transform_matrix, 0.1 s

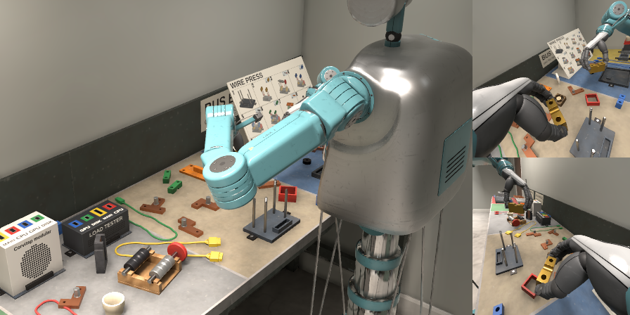R 361 -122 176, -34 40 -85, 75 66 1, 54, tips 15 12 125, 24 81 125, 6 81 126. L 357 168 227, -22 -38 -90, -87 50 0, 54, tips 15 -12 124, 23 -82 125, 6 -82 125. Base. Camera -597 1424 1002, 55 -71 -44, -79 -62 1
right matrix: -0.561 0.754 -0.341 0.361 0.638 0.656 0.403 -0.122 0.528 0.009 -0.849 0.176; gripper: 0.054; thumb: 0.015 0.012 0.125; index: 0.024 0.081 0.125; middle: 0.006 0.081 0.126
left matrix: -0.446 -0.867 -0.223 0.357 -0.780 0.499 -0.379 0.168 0.439 0.005 -0.898 0.227; gripper: 0.054; thumb: 0.015 -0.012 0.124; index: 0.023 -0.082 0.125; middle: 0.006 -0.082 0.125
base: 0.000 0.000 0.000

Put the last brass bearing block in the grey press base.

right matrix: -0.560 0.755 -0.341 0.358 0.638 0.656 0.403 -0.121 0.528 0.008 -0.849 0.178; gripper: 0.040; thumb: 0.017 0.038 0.120; index: 0.023 0.066 0.123; middle: 0.006 0.068 0.122
left matrix: -0.447 -0.867 -0.220 0.354 -0.779 0.498 -0.381 0.170 0.440 0.001 -0.898 0.228; gripper: 0.040; thumb: 0.016 -0.040 0.119; index: 0.022 -0.067 0.123; middle: 0.006 -0.069 0.123
base: -0.042 0.025 -0.003
